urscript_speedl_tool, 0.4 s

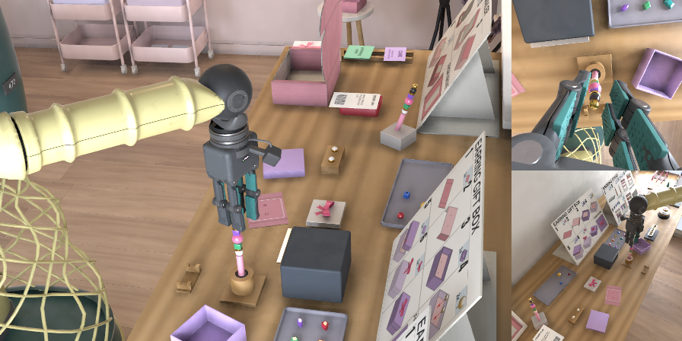R -93 761 1052, 0 100 0, -60 0 -80, 26. Camera 945, -5 54 84, 100 8 0

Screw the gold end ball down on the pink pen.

speedl(in_tool([-0.007, -0.016, 0.000, 0.00, 0.00, -1.88]), a=5)
rq_move(195)
